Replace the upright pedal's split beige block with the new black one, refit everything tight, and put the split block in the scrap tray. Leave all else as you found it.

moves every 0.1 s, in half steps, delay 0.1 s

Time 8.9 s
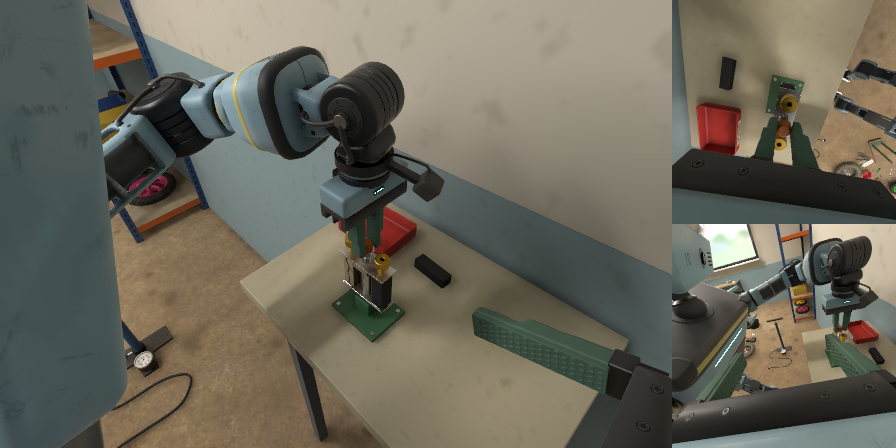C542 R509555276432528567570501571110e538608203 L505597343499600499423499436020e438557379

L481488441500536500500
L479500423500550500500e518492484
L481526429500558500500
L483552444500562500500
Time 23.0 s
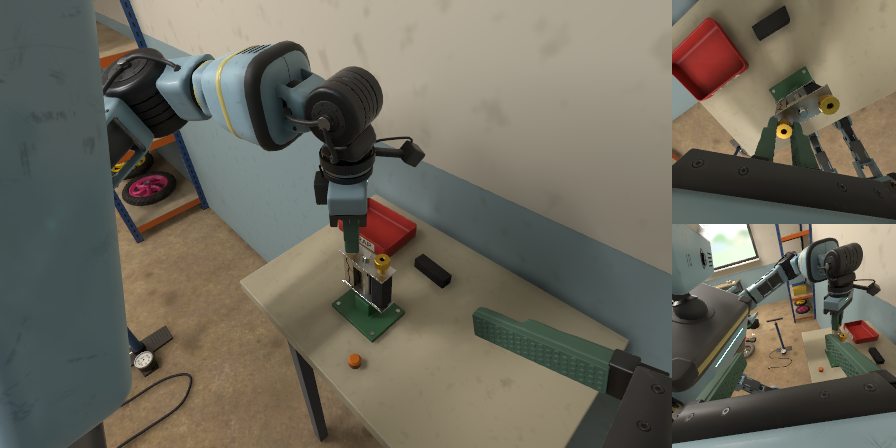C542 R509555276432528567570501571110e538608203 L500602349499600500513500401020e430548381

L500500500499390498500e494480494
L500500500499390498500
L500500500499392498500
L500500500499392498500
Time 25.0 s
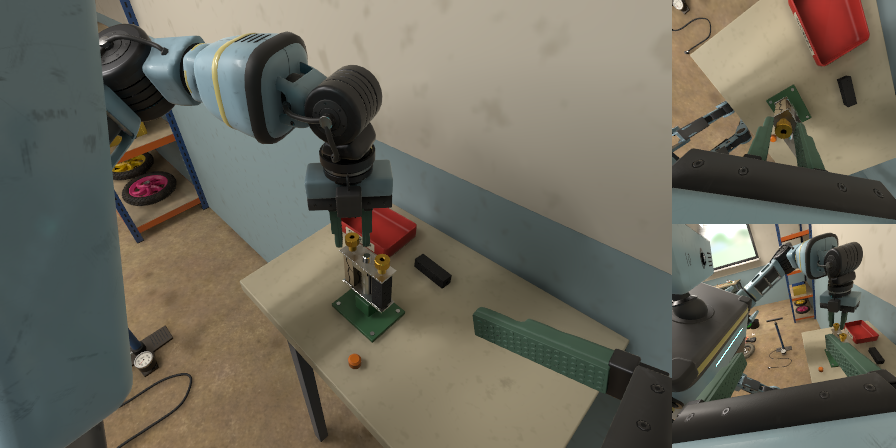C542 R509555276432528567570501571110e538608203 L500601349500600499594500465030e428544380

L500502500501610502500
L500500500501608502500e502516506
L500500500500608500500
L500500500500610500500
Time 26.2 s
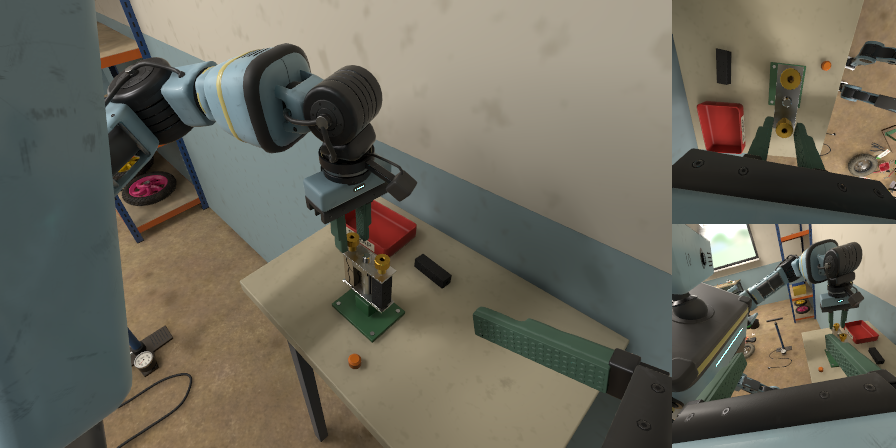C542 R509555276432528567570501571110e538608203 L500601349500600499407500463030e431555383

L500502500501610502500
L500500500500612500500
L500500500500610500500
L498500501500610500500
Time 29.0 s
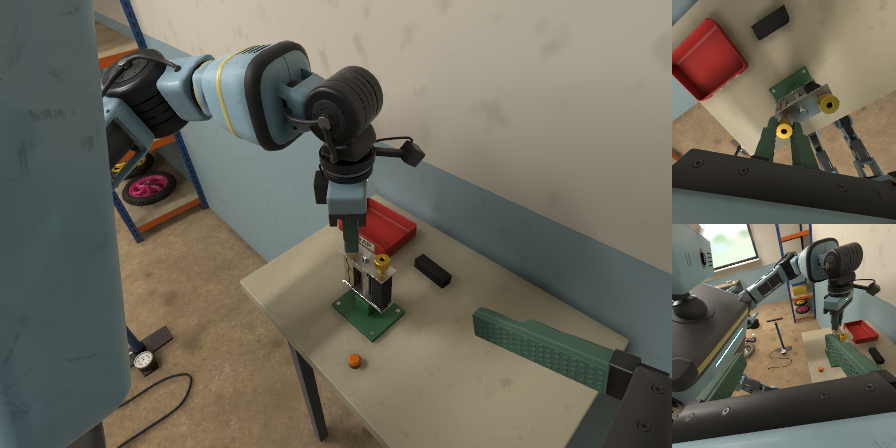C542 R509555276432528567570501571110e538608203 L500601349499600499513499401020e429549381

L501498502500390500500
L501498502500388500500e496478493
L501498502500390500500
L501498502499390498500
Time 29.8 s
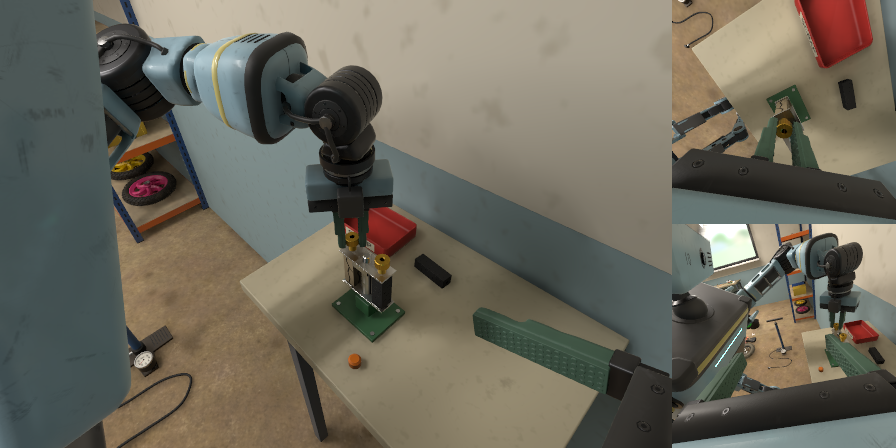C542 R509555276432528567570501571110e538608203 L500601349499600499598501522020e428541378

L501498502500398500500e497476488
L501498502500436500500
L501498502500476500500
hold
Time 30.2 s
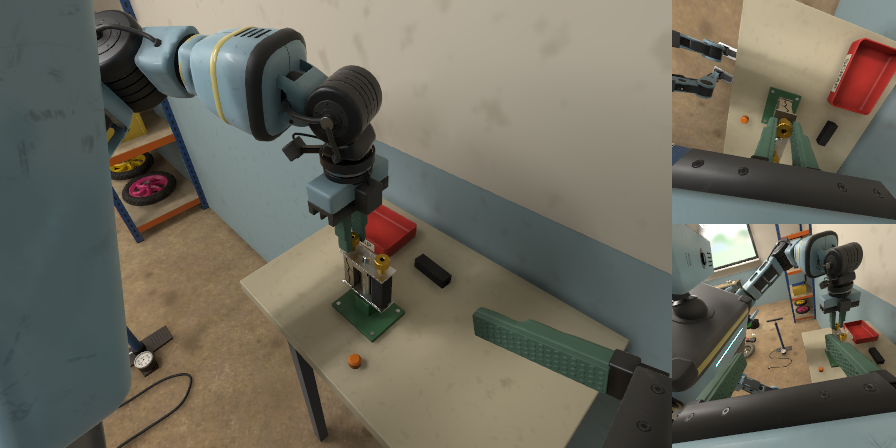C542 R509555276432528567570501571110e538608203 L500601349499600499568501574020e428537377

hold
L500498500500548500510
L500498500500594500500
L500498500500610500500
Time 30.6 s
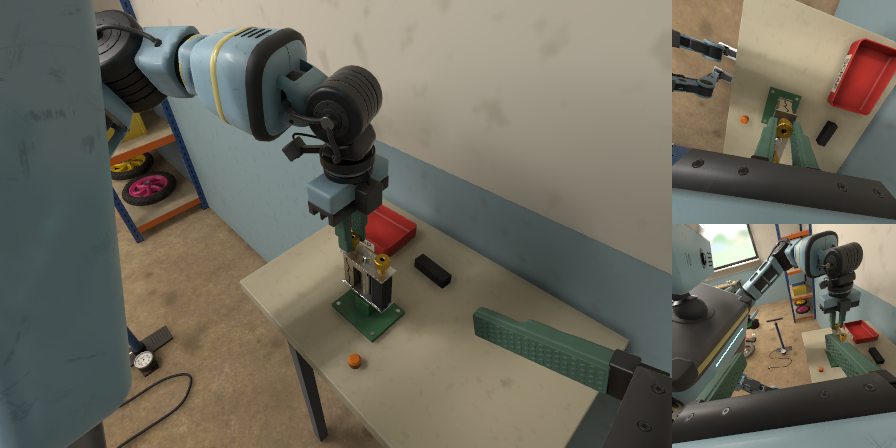C542 R509555276432528567570501571110e538608203 L500601349499600499583501555029e428540378

L500502500500610500500e501518509
L500502500500610500500
L500500500502610499500
L500500500502610499500
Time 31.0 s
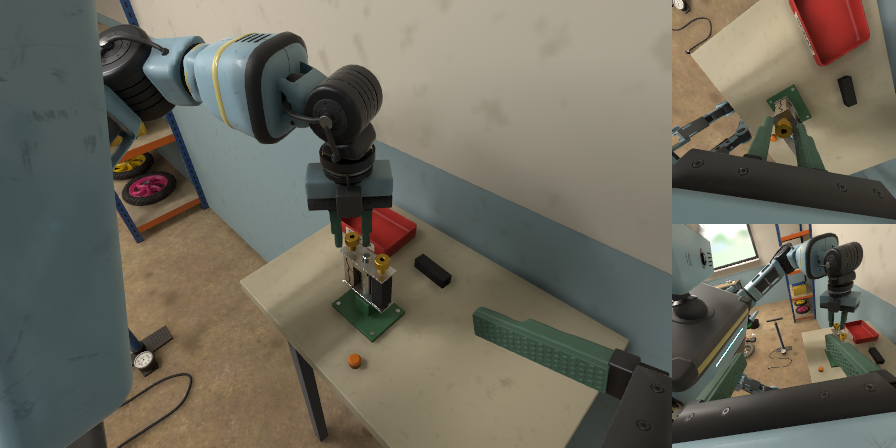C542 R509555276432528567570501571110e538608203 L500601349500600499594500466030e429544380

L498500501500610500500
L498500501501610502500e503514505
L500500500500610500500
L502500499500610500500
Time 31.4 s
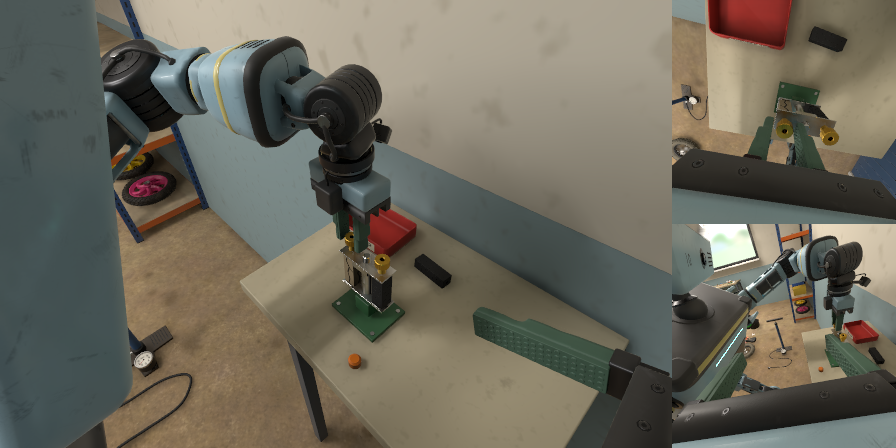C542 R509555276432528567570501571110e538608203 L500601349500600500546500411030e429548381

L500502500500608500500
L500502500500610500500e504512502
L500500500502610499500
L500500500502610499500
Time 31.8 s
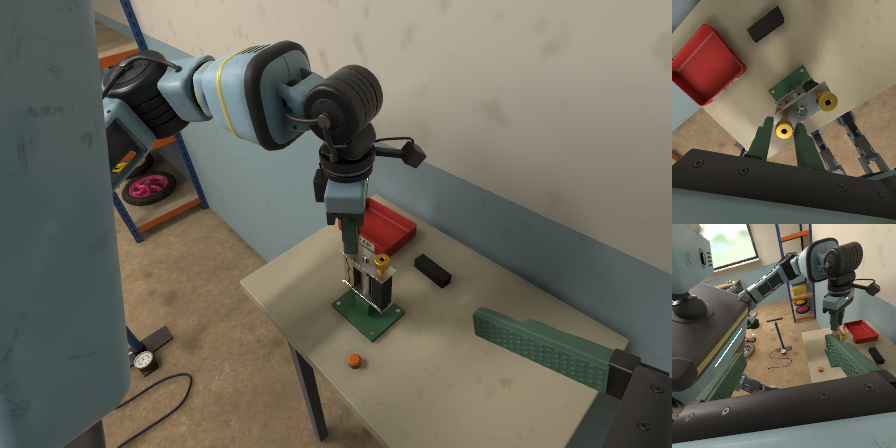C542 R509555276432528567570501571110e538608203 L500601349499600499466499406030e430552382

L500500500500610500500
L500500500501610502500e506512501
L500500500501610502500
L500500500500610500500
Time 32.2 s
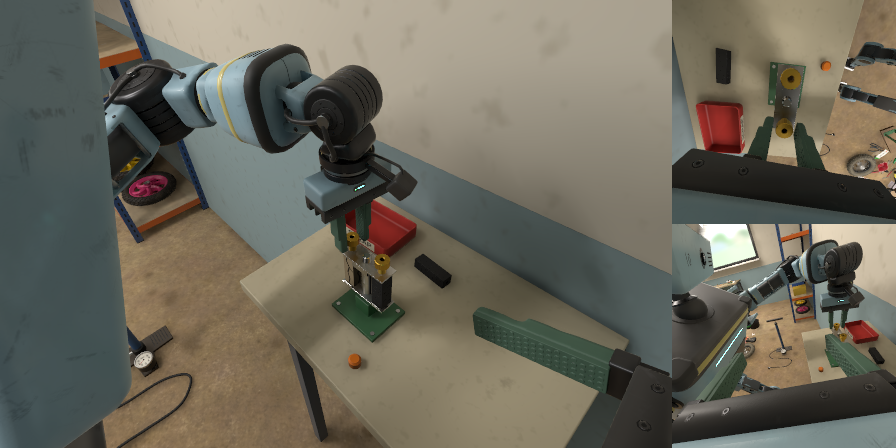C542 R509555276432528567570501571110e538608203 L500601349500600500407500463030e431555383

L500502500500608500500e501508502
L500500500500610500500
L500500500500612500500
L500500500500612500500
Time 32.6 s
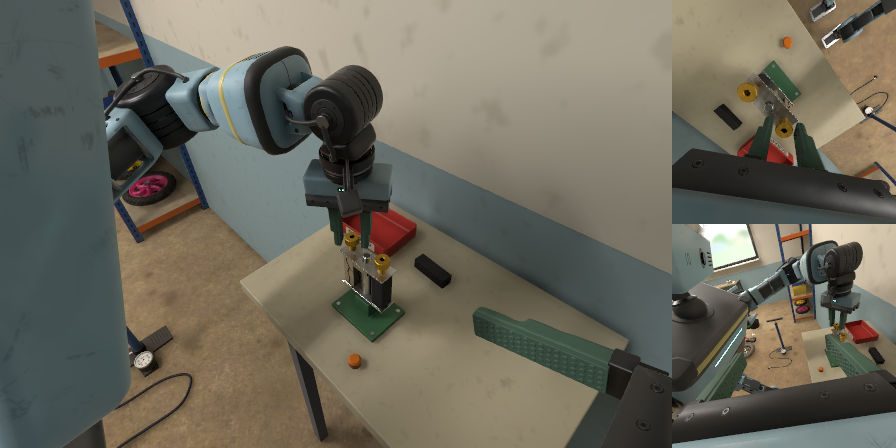C542 R509555276432528567570501571110e538608203 L500601349500600499410500544030e431558383

L500500500500610500500
L500500500501610502500e504508500
L500500500503604501500
L500500500502576499500
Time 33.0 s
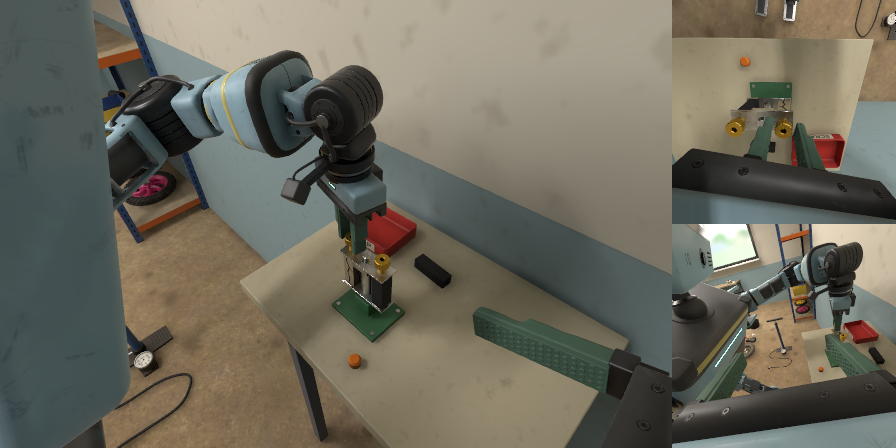C542 R509555276432528567570501571110e538608203 L500601349499600499472500596030e432560384

L500502500500540500470
L500500500500506500500
L500500500500476500500
L498500501500438500500e499490498
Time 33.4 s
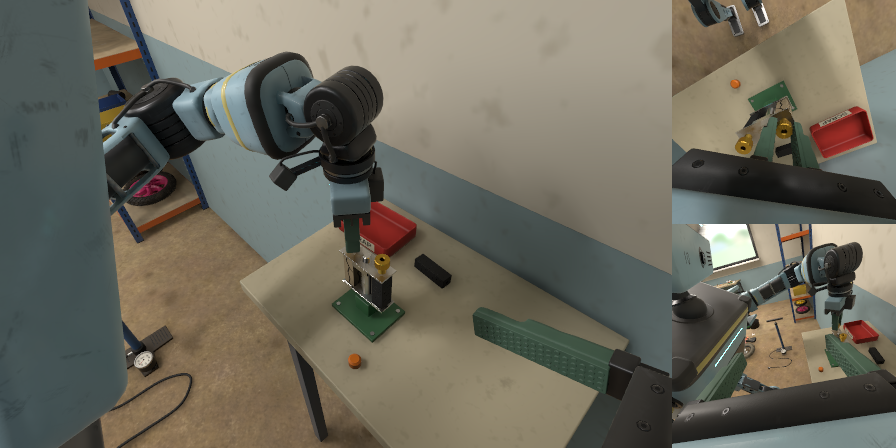C542 R509555276432528567570501571110e538608203 L500601349500600500494500600020e432561384

L498500501500406500500
L500500500500392500500
L500500500500388500500e494484499
L500500500499390498500
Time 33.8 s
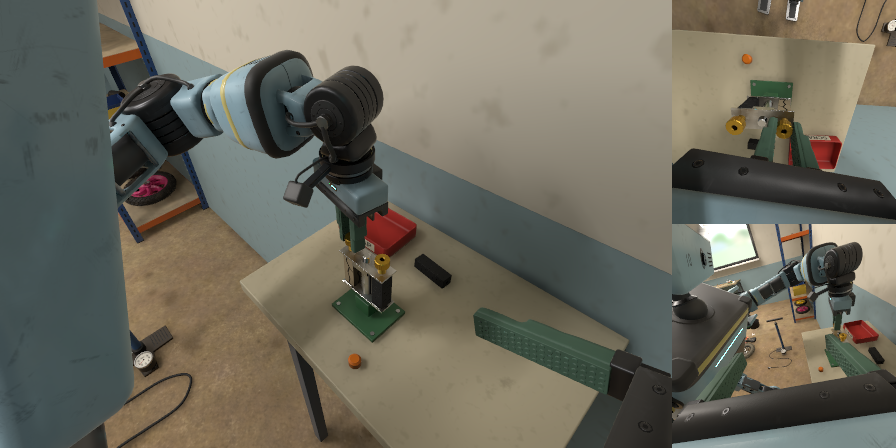C542 R509555276432528567570501571110e538608203 L500601349499600500431500572020e432558383

L500500500499392498500
L500498500500390500500
L500498500500390500500e494486499
L500498500499390498500
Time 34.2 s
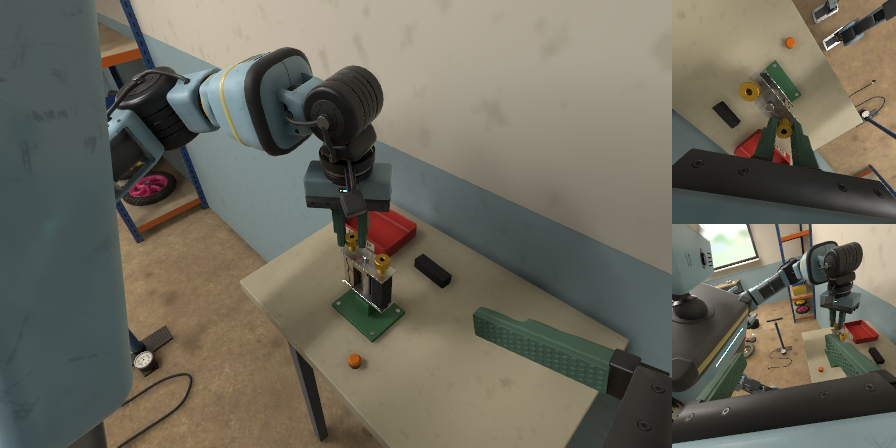C542 R509555276432528567570501571110e538608203 L500601349499600500400499498020e431556383

L500498500499388498500e492480498
L500498500500388500500
L500498500500390500500
L500498500500390500500
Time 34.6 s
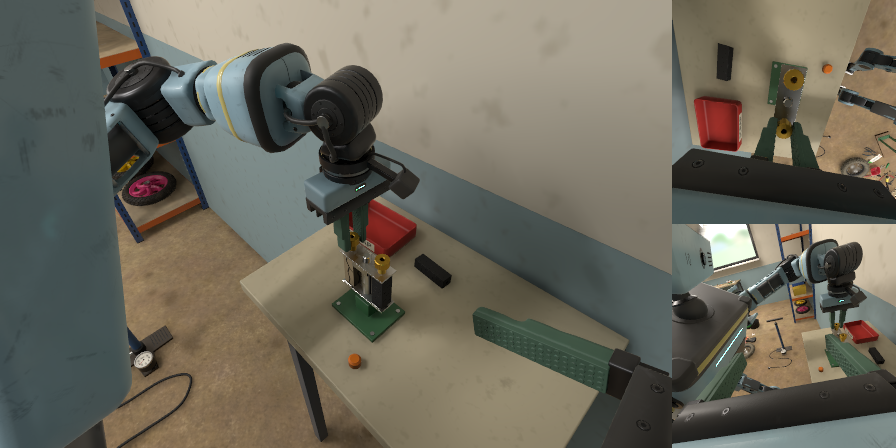C542 R509555276432528567570501571110e538608203 L500601349499600500435499424020e430552382

L500498500500390500500e495482496
L500498500500390500500
L500498500500390500500
L500498500500390500500e495484496
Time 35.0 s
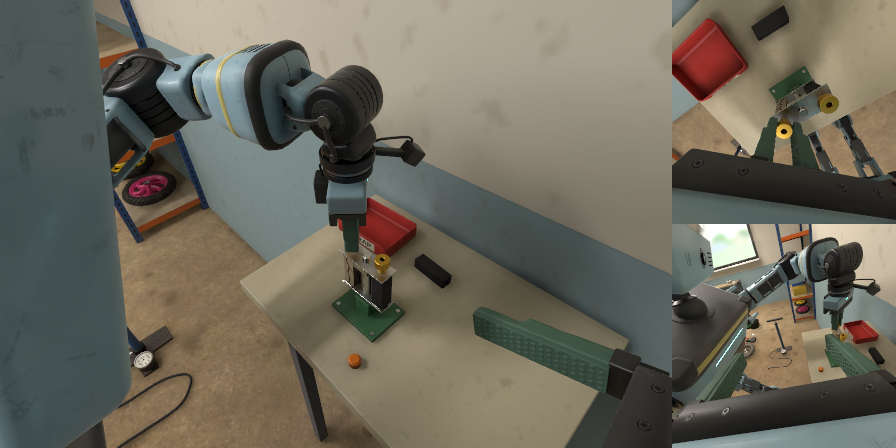C542 R509555276432528567570501571110e538608203 L500601349499600500512500401020e430549381

L500498500499388498500
L500498500499390498500e496478493
L500498500500390500500
L500498500500390500500
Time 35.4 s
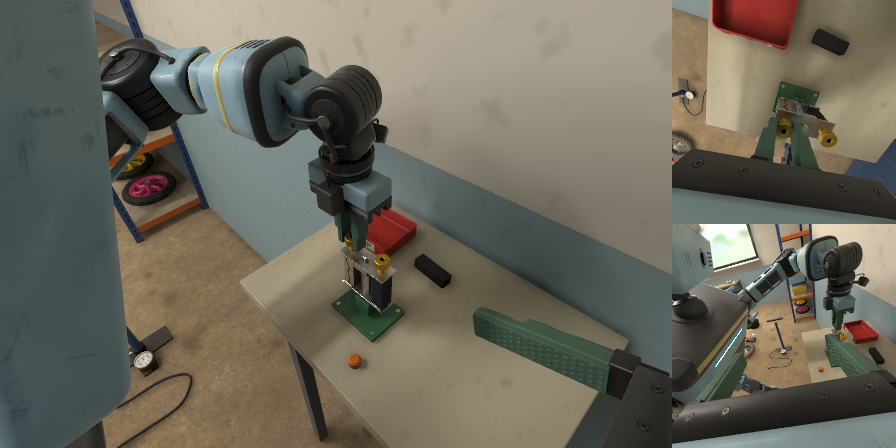C542 R509555276432528567570501571110e538608203 L500601349500600499582500443020e429545380

L500498500500392500500
L500498500500390500500e496478490
L500498500500390500500
L500498500500390500500
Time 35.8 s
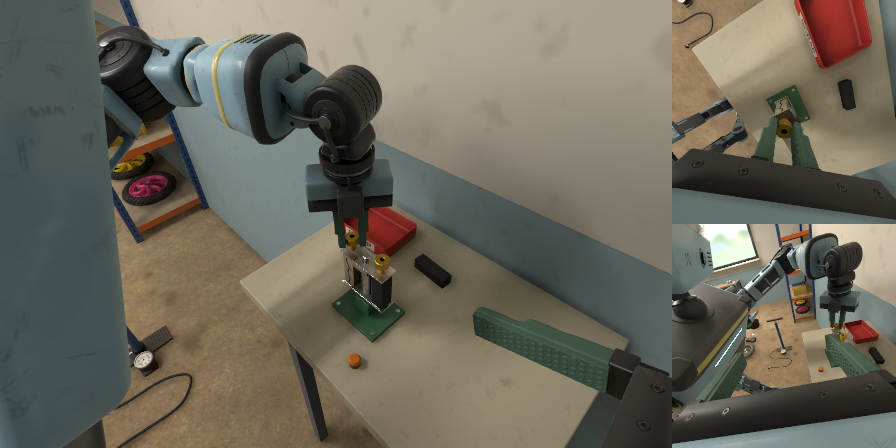C542 R509555276432528567570501571110e538608203 L500601349500600500597501522020e428541378

L500498500499396498500e497476488
L500498500499436498500
L500498500500480500500
L500498500500496500500
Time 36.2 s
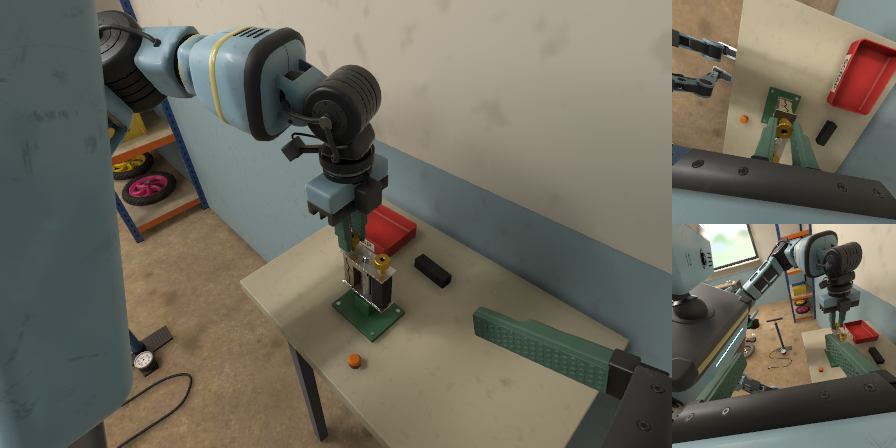C542 R509555276432528567570501571110e538608203 L500601349500600500568501573020e428537377

hold
L500498500500508500510
L500498500500544500500
L500500500500582500500
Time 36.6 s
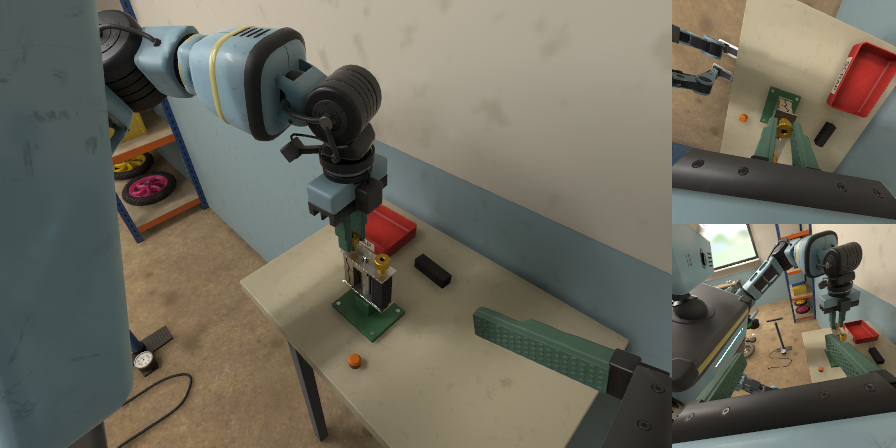C542 R509555276432528567570501571110e538608203 L500601349500600500573500569030e428538377

L498502501500598500500
L501500502500600500500
L500500500501602502500e503514505
L500502500503602501500
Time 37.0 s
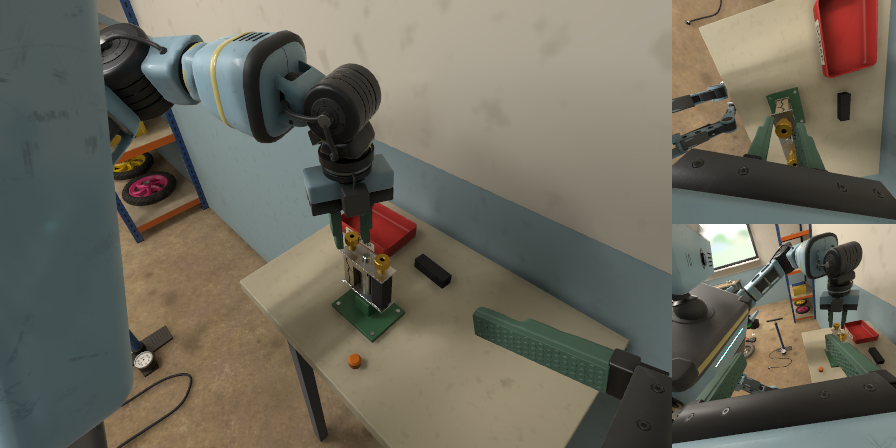C542 R509555276432528567570501571110e538608203 L500601349500600499600500503030e429543379

L500500500502602499500
L500500500500602500500
L500500500500602500500e503514505
L500500500500602500500
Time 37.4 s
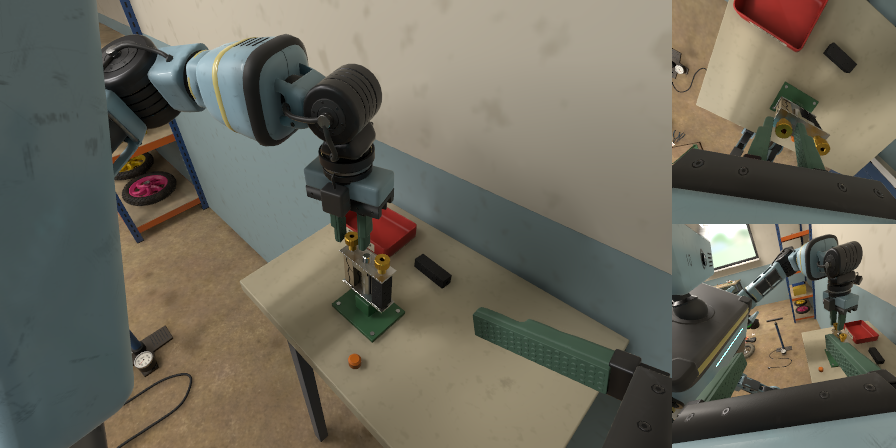C542 R509555276432528567570501571110e538608203 L500601349500600499566500425030e429547381

L500500500500602500500
L498502501501602502500
L500500500500604500500e502512503
L500500500500602500500
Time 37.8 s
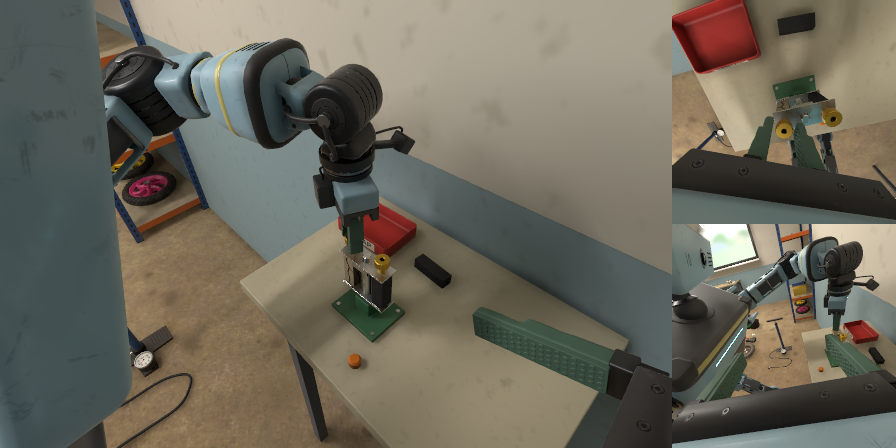C542 R509555276432528567570501571110e538608203 L500601349499600499504500400030e430550382

L500500500500600500500
L500502500500602500500
L500500500502602499500e504512502
L500500500502602499500
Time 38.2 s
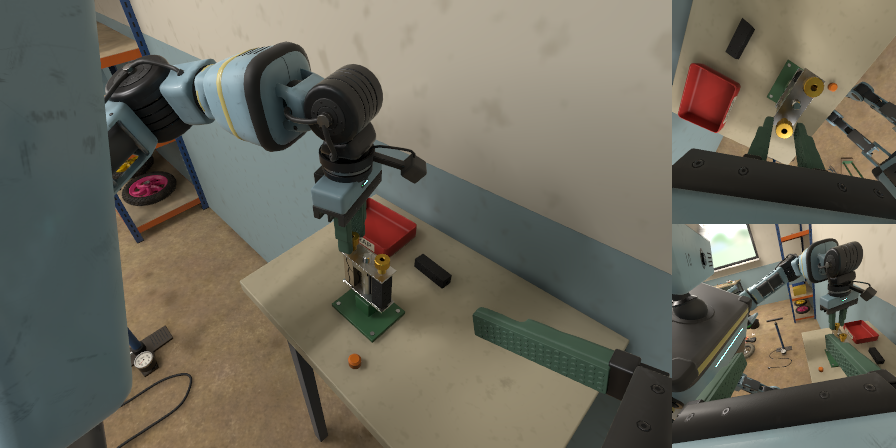C542 R509555276432528567570501571110e538608203 L500601349500600499433499426030e430553383

L500500500500602500500
L500500500501602502500e501508502
L500500500501602502500
L500500500500602500500
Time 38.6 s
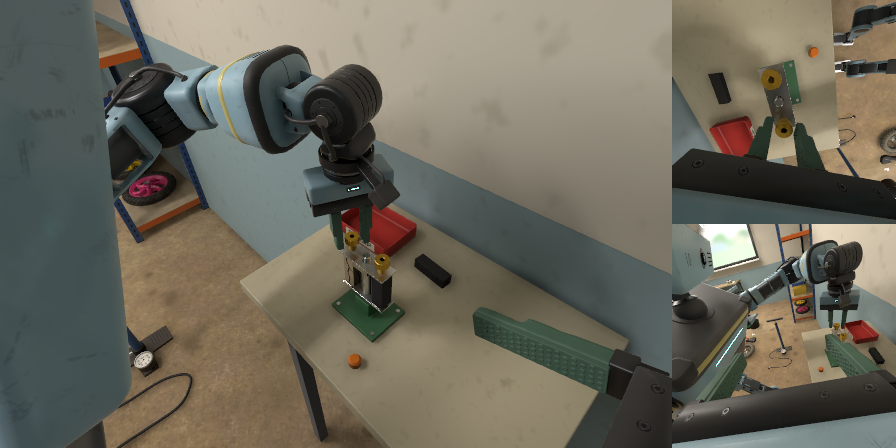C542 R509555276432528567570501571110e538608203 L500601349500600500400500503030e431556383

L500500500500602500500
L500500500500596500500e503508501
L500500500500572500500
L500500500500540500470
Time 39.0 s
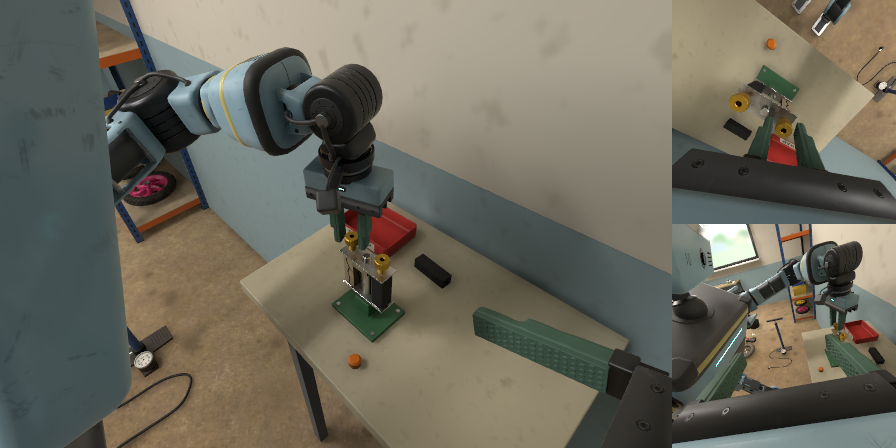C542 R509555276432528567570501571110e538608203 L500601349500600499421500562030e431558384

L500500500500506500500
L500500500500478500500
L498500501500442500500
L498500501500412500500e496484498
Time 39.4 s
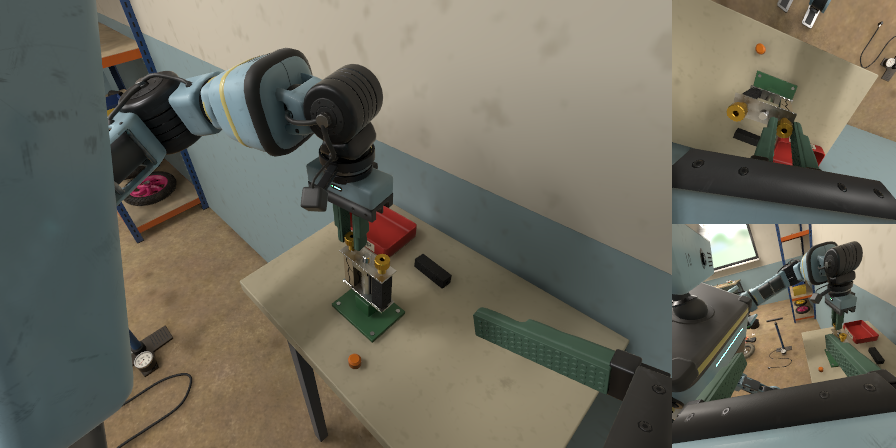C542 R509555276432528567570501571110e538608203 L500601349500600499420501560020e431558384

L500500500500398500500
L500498500500396500500
L500498500498398501500
L500498500500398500500
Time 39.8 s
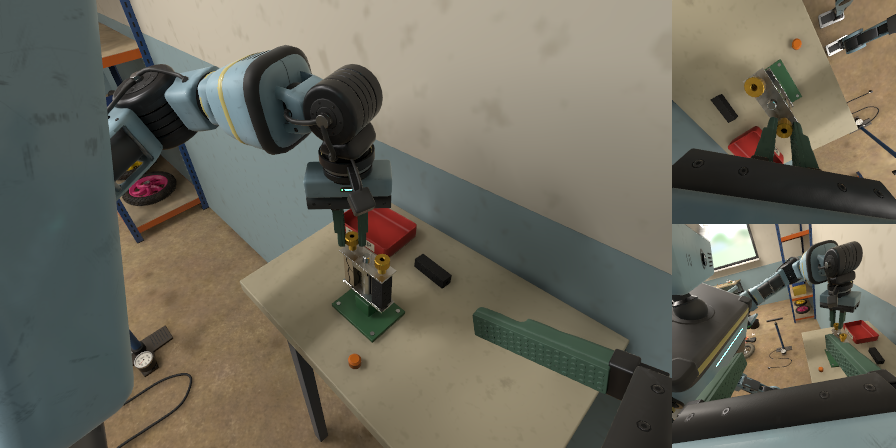C542 R509555276432528567570501571110e538608203 L500601349500600500401500489020e431555383

L500498500500398500500e498484497
L500498500500396500500
L500498500500398500500
L500498500499398498500e495482496
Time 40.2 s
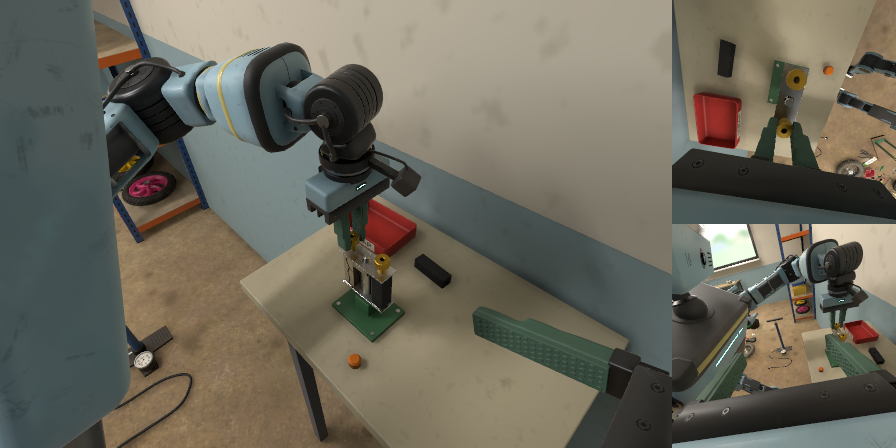C542 R509555276432528567570501571110e538608203 L500601349499600500445499416020e430553382

L500496500499398498500
L501496502500400500500
L501496502500400500500
L501496502499398498500e495482496
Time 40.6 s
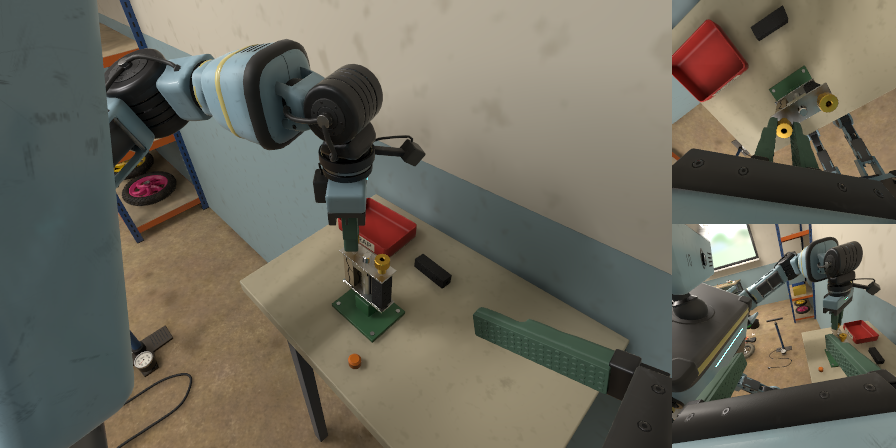C542 R509555276432528567570501571110e538608203 L500601349499600500509500400020e430549382

L501496502499396498500
L501496502499396498500
L501496502500398500500e496480493
L501494502500398500500
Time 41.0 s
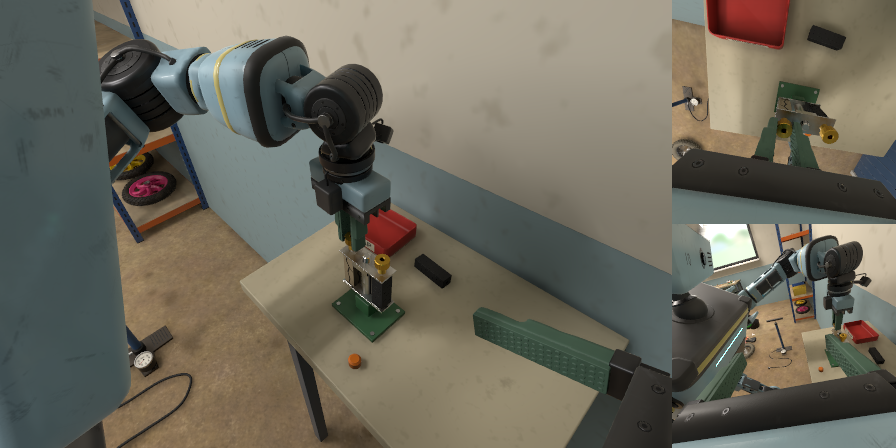C542 R509555276432528567570501571110e538608203 L500601349499600499576500435020e429546380

L501494502499396498500
L501494502499398498500e495478492
L501498502500398500500
L500498500501398502500
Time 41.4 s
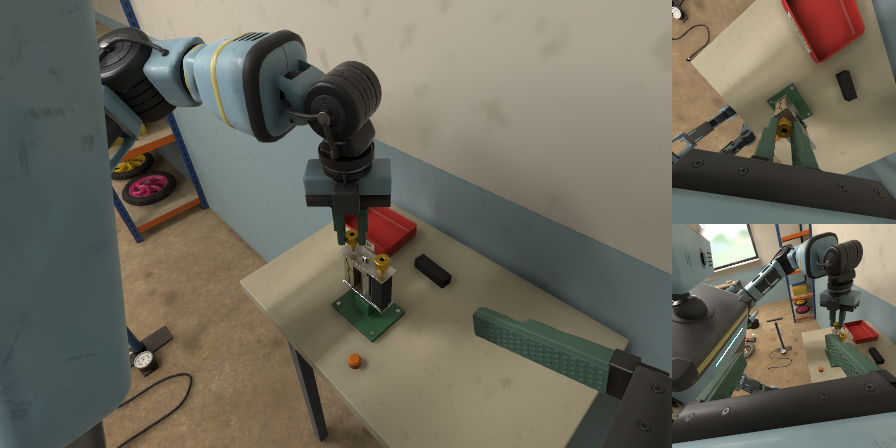C542 R509555276432528567570501571110e538608203 L500600349500600499599500517020e428541379

L500500500500398500500
L500500500500406500500e496478490
L500500500500440500500
hold
